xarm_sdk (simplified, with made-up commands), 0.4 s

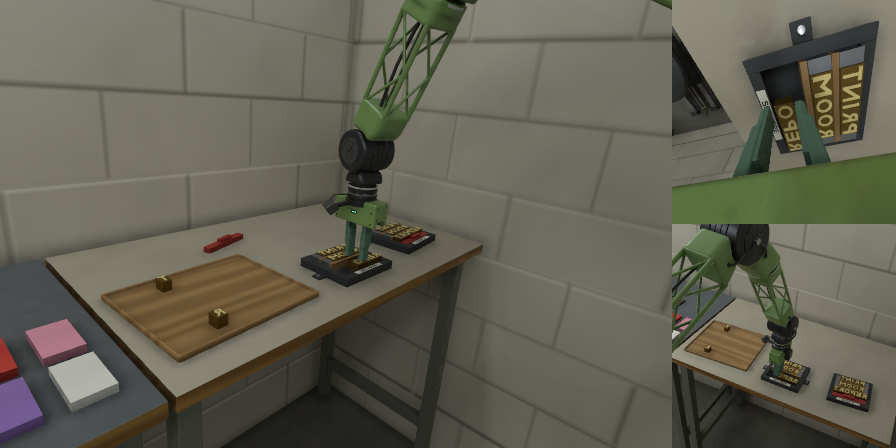R 900 -161 42, 0 -1 -100, 100 0 0, 29. Base. Camera 370 531 395, 62 -72 -30, -74 -67 8
arm.set_servo_cartesian([899.7, -161.4, 42.2, 180.0, 0.3, 89.7])
arm.set_gripper_position(234)
base.move(0.0, 0.0, 0.0)

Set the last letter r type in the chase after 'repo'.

arm.set_servo_cartesian([902.4, -80.1, 59.2, 179.9, 0.4, 91.2])
arm.set_gripper_position(323)
base.move(0.1, 0.1, 0.0)
